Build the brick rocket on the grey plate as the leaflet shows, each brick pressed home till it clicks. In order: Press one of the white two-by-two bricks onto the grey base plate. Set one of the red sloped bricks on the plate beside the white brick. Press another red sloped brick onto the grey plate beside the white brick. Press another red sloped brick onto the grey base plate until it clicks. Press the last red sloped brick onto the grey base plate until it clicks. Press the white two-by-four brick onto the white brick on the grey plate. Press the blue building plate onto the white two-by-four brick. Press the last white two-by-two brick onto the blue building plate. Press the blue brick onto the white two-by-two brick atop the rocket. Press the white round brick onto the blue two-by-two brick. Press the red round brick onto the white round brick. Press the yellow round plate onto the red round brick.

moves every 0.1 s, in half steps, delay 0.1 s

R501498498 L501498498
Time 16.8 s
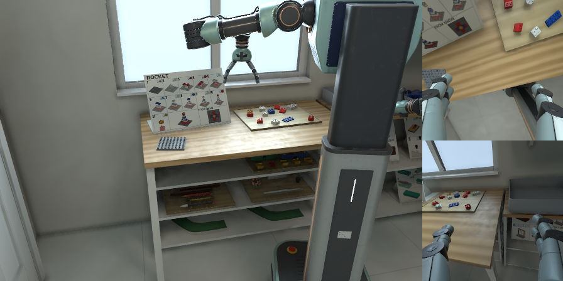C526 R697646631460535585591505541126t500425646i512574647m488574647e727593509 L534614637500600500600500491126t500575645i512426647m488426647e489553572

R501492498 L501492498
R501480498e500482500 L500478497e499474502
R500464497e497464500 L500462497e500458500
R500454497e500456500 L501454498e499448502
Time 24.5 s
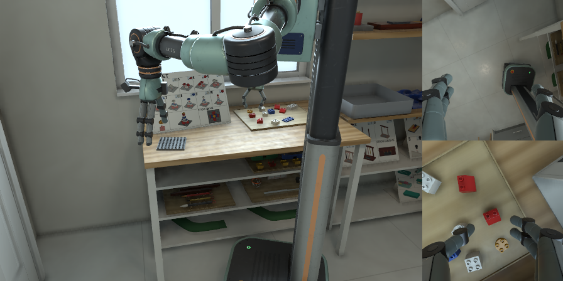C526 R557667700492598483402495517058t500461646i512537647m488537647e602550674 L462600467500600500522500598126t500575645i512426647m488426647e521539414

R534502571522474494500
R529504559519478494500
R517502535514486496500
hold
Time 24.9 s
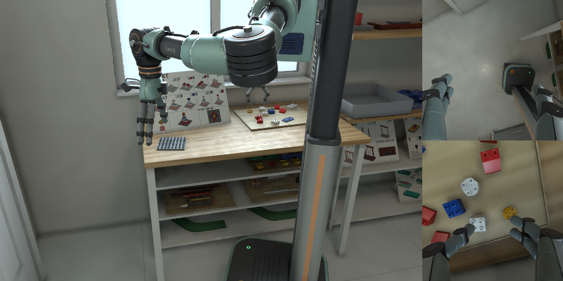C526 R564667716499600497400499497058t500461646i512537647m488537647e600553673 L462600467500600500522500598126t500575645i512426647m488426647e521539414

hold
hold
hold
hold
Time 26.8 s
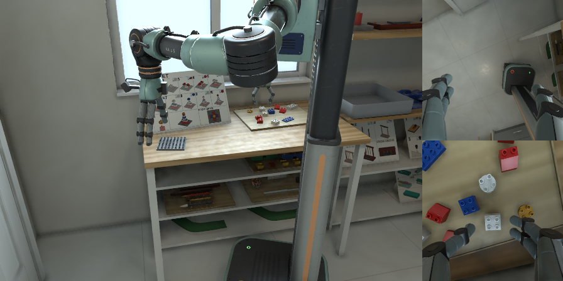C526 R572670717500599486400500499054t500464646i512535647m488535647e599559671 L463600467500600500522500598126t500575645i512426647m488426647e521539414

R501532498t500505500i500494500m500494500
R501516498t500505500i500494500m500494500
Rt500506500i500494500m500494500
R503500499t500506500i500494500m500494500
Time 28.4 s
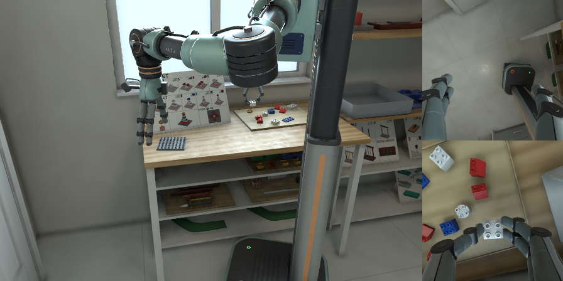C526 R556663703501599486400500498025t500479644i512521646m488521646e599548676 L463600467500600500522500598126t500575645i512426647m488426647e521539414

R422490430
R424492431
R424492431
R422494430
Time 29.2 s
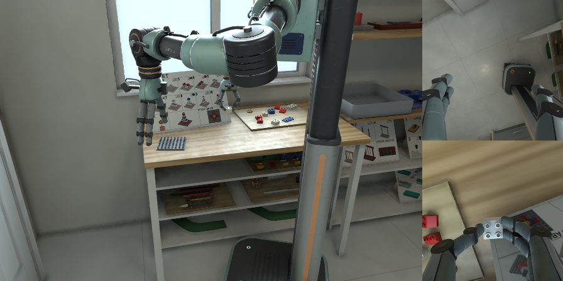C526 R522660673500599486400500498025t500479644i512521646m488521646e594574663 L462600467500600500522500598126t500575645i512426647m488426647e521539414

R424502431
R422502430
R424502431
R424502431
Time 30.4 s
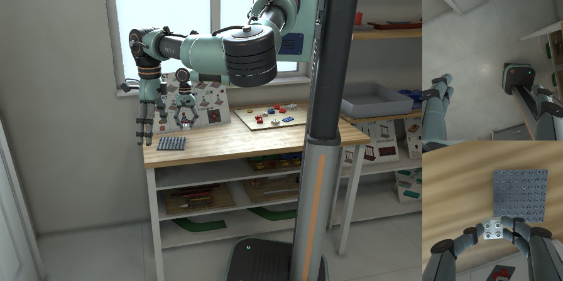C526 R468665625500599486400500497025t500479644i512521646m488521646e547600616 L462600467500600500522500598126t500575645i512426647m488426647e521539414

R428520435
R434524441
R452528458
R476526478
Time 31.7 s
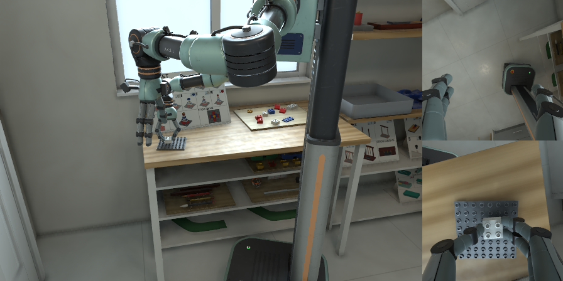C526 R450673609500599486400500496025t500479644i512521646m488521646e525590606 L462600467500600500522500598126t500575645i512426647m488426647e521539413

Rt500531485i500472488m500472488
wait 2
R513486514499504502500
R522480526498506504500
R522496521498506504500
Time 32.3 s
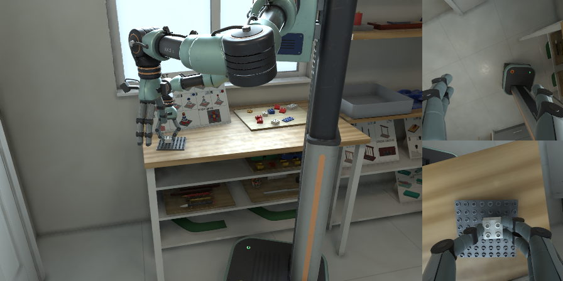C526 R451672610500599486400499498025t500479645i512521647m488521646e527591607 L462600467500600500522500598126t500575645i512426647m488426647e521539414

R514514512499504502500
R505514507
R501504503500502500500
hold
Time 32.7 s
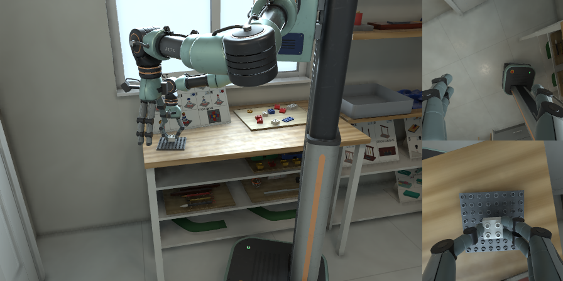C526 R454673614498599486400498500025t500479645i512521647m488521646e530593609 L462600467500600500522500598126t500575645i512426647m488426647e521539413

hold
R504498500
hold
R502502501
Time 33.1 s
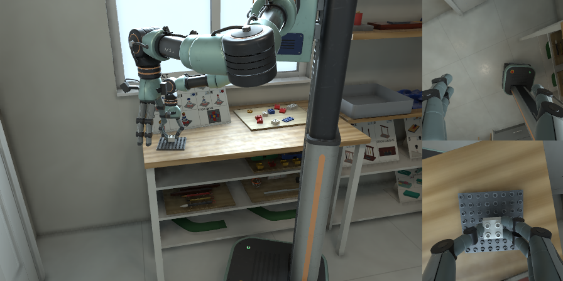C526 R454673614498599486400498501025t500479645i512521647m488521646e531593608 L462600467500600500522500598126t500575645i512426647m488426647e521539413

R502508501501498503500
R502512501
R504512500
R502508501
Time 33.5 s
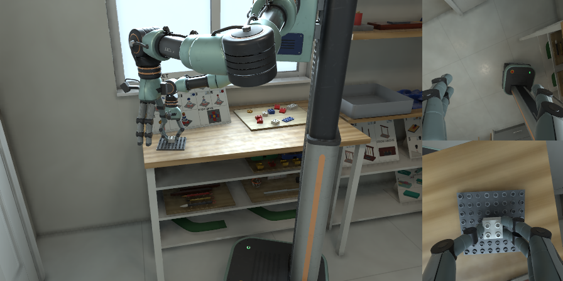C526 R454675614497599486400497500025t500479645i512521647m488521646e531593608 L462600467500600500522500598126t500575645i512426647m488426647e521539414

hold
R504500502
hold
hold
R504504502
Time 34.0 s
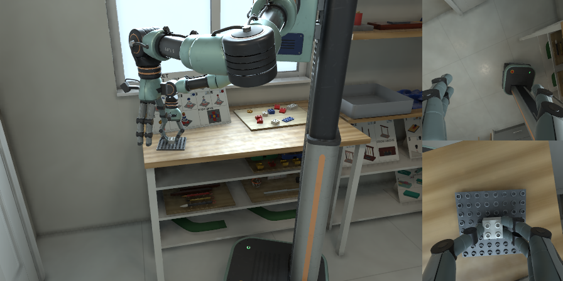C526 R454676614497599486400497500025t500479645i512521646m488521646e530593609 L462600467500600500522500598126t500575645i512426647m488426647e521539414

R504508502
R502512501
R503516499
R503516499
R503518499
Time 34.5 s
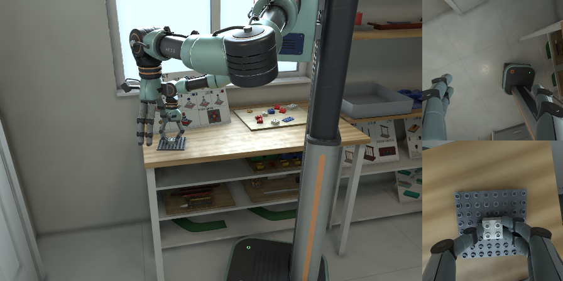C526 R454677614496599486400496500025t500479645i512521646m488520646e529592609 L463600467500600500522500598126t500575645i512426647m488426647e521539414

R503520499t500532483i500473489m500474489
hold
hold
R504518500
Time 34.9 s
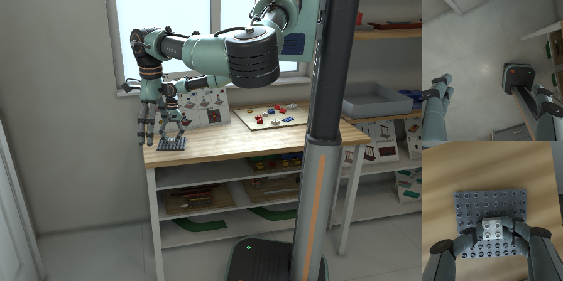C526 R454677613496599486400496500025t500478644i512520646m488520646e529592609 L463600467500600500522500598126t500575645i512426647m488426647e521539414

hold
hold
R504508500t500526489i500480492m500480493
R504500500t500509497i500493498m500493498
R504498500t500499500i500501500m500501500
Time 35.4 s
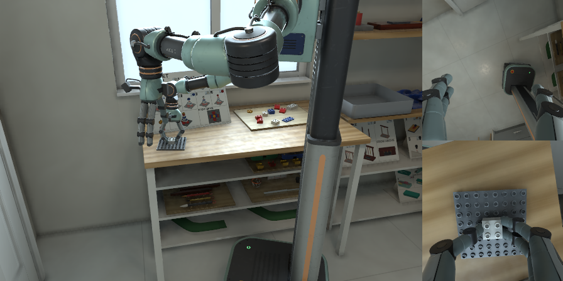C526 R454677614496599486400496500025t500478644i512520646m488520646e529592609 L463600467500600500522500598126t500575645i512426647m488426647e521540414

Rt500498500i500502500m500502500
R504498500t500497500i500503500m500503500
Rt500497500i500503500m500504500
Rt500492501i500508500m500509501
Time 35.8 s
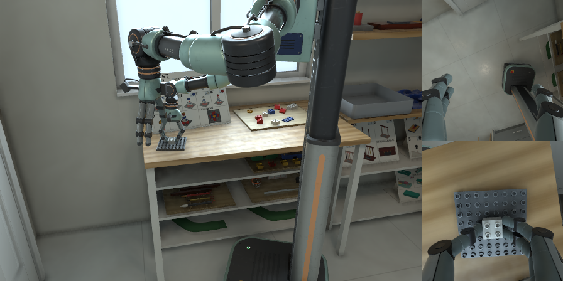C526 R454677614497599486400497500031t500475644i512523647m488523646e530593609 L462600467500600500522500598126t500575645i512426647m488426647e521539413

Rt500494501m500510501
Rm500509501
R500496500t500497500i500504500m500507500
R502478501t500493500i500507500m500506500
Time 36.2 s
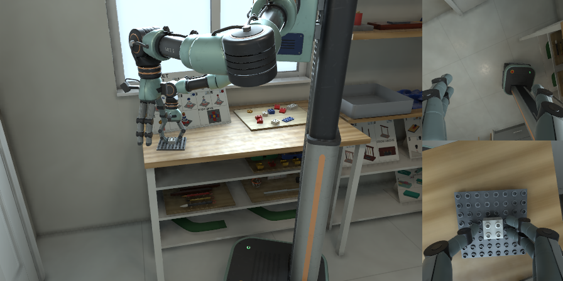C526 R454677613497599486400497500045t500469645i512530647m488532647e530593609 L462600467500600500522500598126t500575645i512426647m488426647e521539414

R506460506t500493500
R528458524494500503500
R553468545486500508500
R579490555482496508500
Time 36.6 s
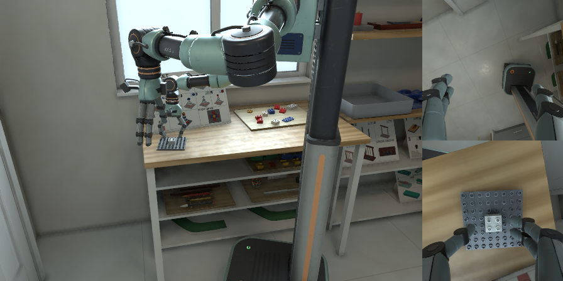C526 R456671615495599484400496501058t500462645i512537647m488537647e535595609 L462600467500600500522500598126t500575645i512426647m488426647e521539414

R591510550478492506500
R599520548479490505500
R600520542479490505500
R601518537479490505500
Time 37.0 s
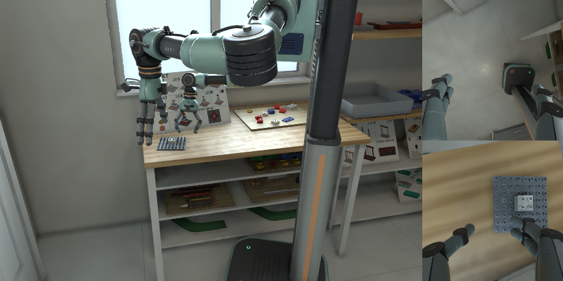C526 R474671626492595470401490497059t500461645i512537647m488538647e554600622 L462600467500600500522500598126t500575645i512426647m488426647e521539414

R599516536480490503500
R602512535482492504500
R603508536482494504500
R602502538482496504500
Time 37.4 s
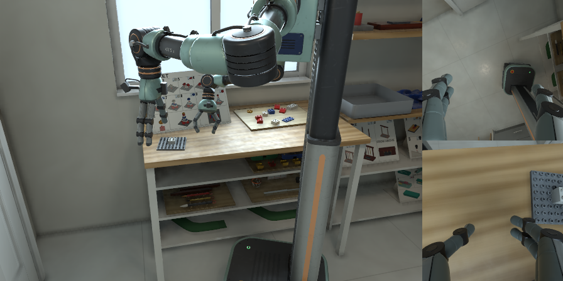C526 R496674633491590456401486491059t500461645i512537647m488538647e573598634 L462600467500600500522500598126t500575645i512426647m488426647e521539414

R601496540482496504500
R599492541482498504500
R597490544485502503500
R596486550488506505500
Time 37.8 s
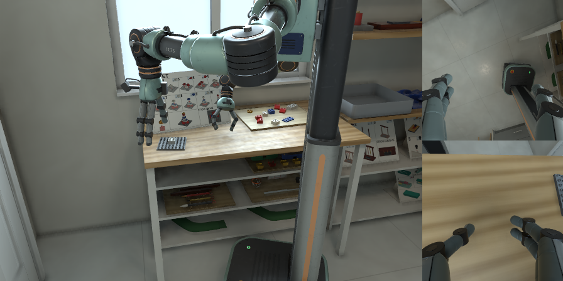C526 R518674642490583445402482491059t500461645i512537647m488538647e589589647 L462600467500600500522500598126t500575645i512426647m488426647e521539414

R589484554491508504500
R586482559494510503500
R585482565496512503500
R578484570500514500500
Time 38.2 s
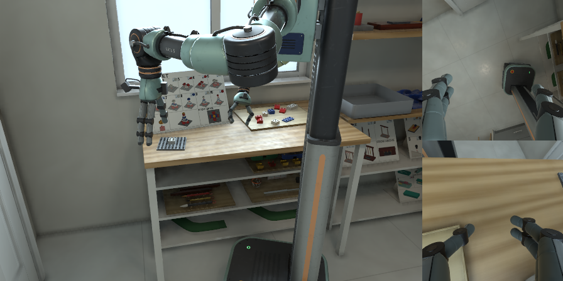C526 R537671654485578440402479498059t500461645i512537647m488538647e601575658 L463600467500600500522500598126t500575645i512426647m488426647e521539414

R576484574504514500500
R572486576510514499500
R571488578514516496500
R568492576514514496500
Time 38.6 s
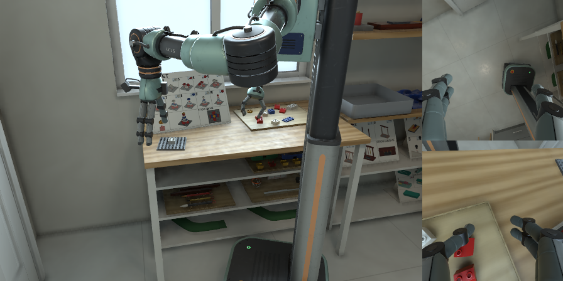C526 R554667671479581445402479507059t500461645i512537647m488538647e605562666 L462600467500600500522500598126t500575645i512426647m488426647e521539414

R570494575516512495500
R571496574518512492500
R577498572522512489500
R578500566522512489500
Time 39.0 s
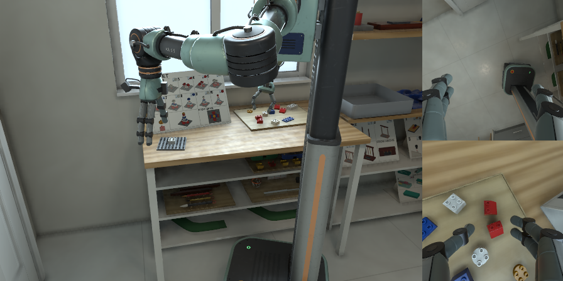C526 R569666688477588457403482515059t500461645i512537647m488538647e607553670 L463600467500600500522500598126t500575645i512426647m488426647e521539414

R583498564520510488500
R585498558518508487500
R587500550519508486500
R585502540518508485500
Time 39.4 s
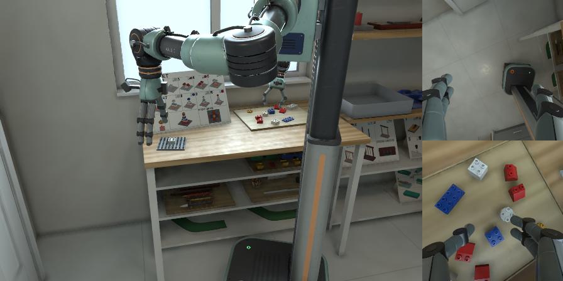C526 R586666703483595473403488520059t500461645i512537647m488538647e608548672 L463600467500600500522500598126t500575645i512426647m488426647e521539414

R572500531514506487500
R541500516508502493500
R514498503
R501498498501500498500
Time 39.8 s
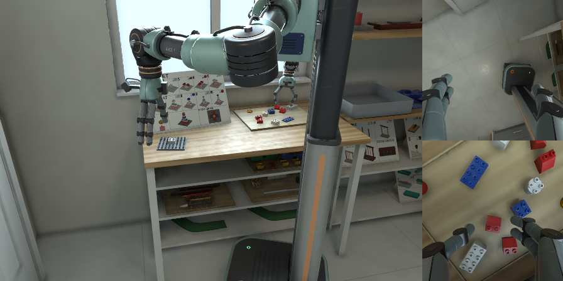C526 R601667710490598483403494523059t500461645i512537647m488538647e610547671 L463600467500600500522500598126t500575645i512426647m488426647e521539414

hold
hold
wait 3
R499500497
hold
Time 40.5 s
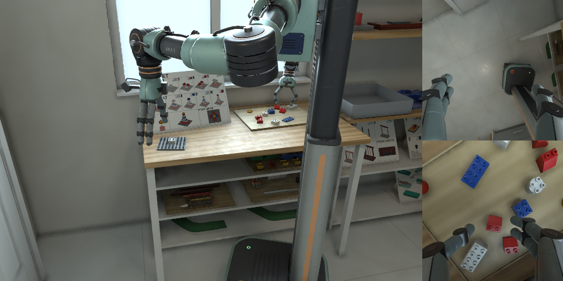C526 R601667710491598483403495523059t500461645i512537647m488538647e610547671 L463600467500600500522500598126t500575645i512426647m488426647e521539414

R501498498
hold
hold
R498518504t500508500i500492500m500491500
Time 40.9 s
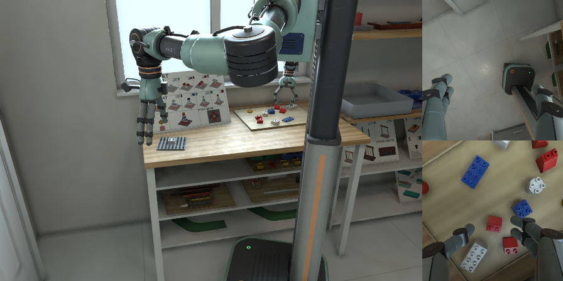C526 R601667710491598484403495523059t500461645i512537647m488538647e610546671 L463600467500600500522500598126t500575645i512426647m488426647e521539414

R494536506t500512500i500488500m500488500
R495538502t500512500i500488500m500488500
R498530499t500512500i500488500m500487500
R501516498t500503499i500498499m500497499
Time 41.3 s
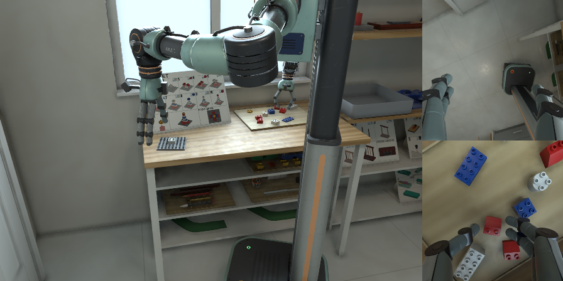C526 R600672711490598483403494523042t500470646i512529647m488529647e609556667 L463600467500600500522500598126t500575645i512426647m488426647e521539414

Rt500509497i500492498m500492498
Rt500501500i500498500m500498500
Rt500508498i500494499m500493498
Rt500515495i500490497m500486496
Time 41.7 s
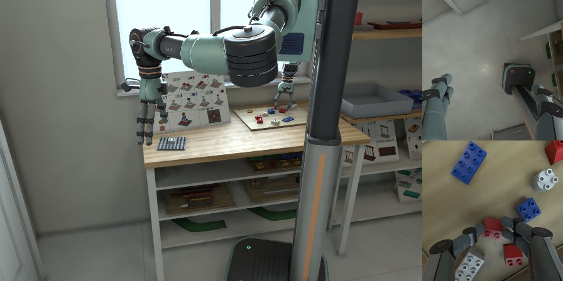C526 R600675710491598483403495523026t500478644i512520646m488522647e608559666 L463600467500600500522500598126t500575645i512426647m488426647e521539414

Rt500520492i500486495m500482494
R498496499t500518493i500490496
R488480493498500499500t500517493i500493498m500478492
R476466485497498496500t500515495i500497500m500476492
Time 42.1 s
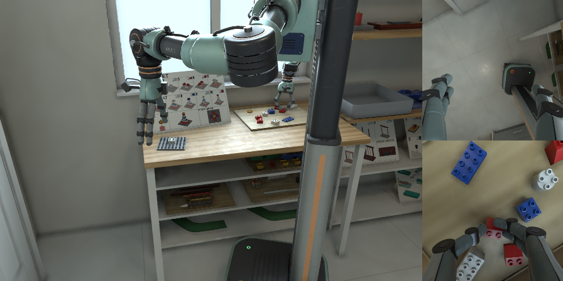C526 R600675710491598483403495523016t500483644i512508642m488524647e608559666 L463600467500600500522500598126t500575645i512426647m488426647e521539414

R477464480493490487500t500513495i500499501m500479493
R478468481487482477500t500511496i500502501m500481494
R483472486487478474500t500509497i500504501m500482494
R484476487488478475500t500507498i500505502m500484495
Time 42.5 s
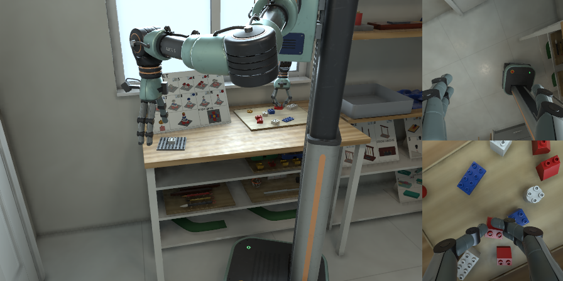C526 R596668707501598478402505517015t500483644i512506642m488524648e607549672 L463600467500600500522500598126t500575645i512426647m488426647e521539414

R465480472491484479500t500506499i500504502m500485496
R441484454495494484500t500505498i500503501
R425490441502506492500i500503501m500487496
R420494433505514498500t500505498i500503501
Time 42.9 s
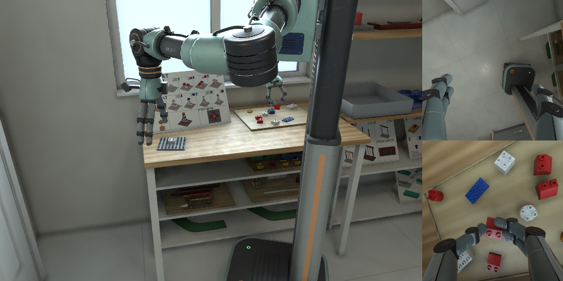C526 R588664701519594473402521504018t500481645i512510644m488523647e603546675 L463600467500600500522500598126t500575645i512426647m488426647e521539414

R419498432507518504500m500487496
R418500434508520507500t500507498i500501500m500486496
R418502434510522508500t500509497i500499499
R418502434510524508500i500498499m500486495
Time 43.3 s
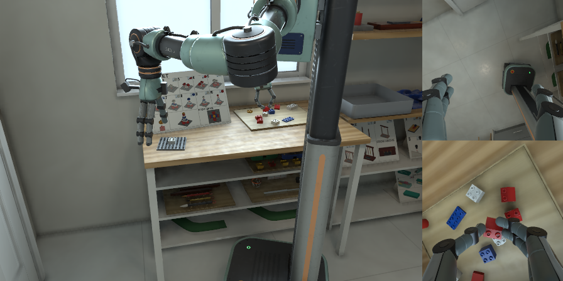C526 R572663688517596476403521515020t500480645i512513645m488522647e600542677 L462600467500600500522500598126t500575645i512426647m488426647e521539414

R418502432509524509500t500510497
R418502434509524509500i500498500m500485496
R416502433509524509500
R415502435509522509500
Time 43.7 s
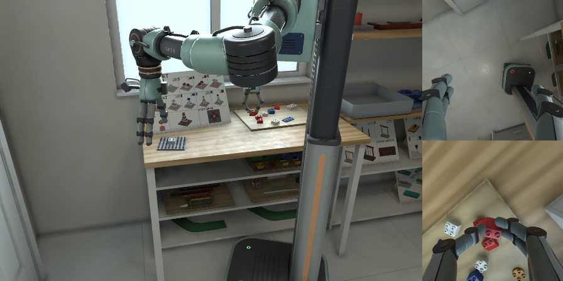C526 R552664672506598482407513535019t500480645i512511644m488522647e604551673 L462600467500600500522500598126t500575645i512426647m488426647e521539414

R414502437509522509500t500508497i500501500m500487496
R416502438508522507500t500507498i500502501m500488496
R415500439506522506500t500505498i500503501m500489496
R412498440504520505500t500505499i500503501m500489497
